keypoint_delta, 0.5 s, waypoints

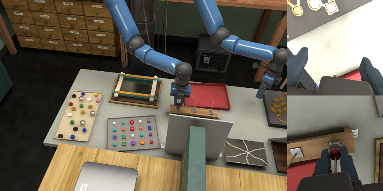R 184 979 858, 0 100 0, -99 0 16, 20. L 628 941 911, 0 100 0, -71 0 -71, 94. Base. Camera 1078, 0 73 68, 100 0 0

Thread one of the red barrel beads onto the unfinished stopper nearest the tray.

R500512499511499500491499503 L500500500 B500500500
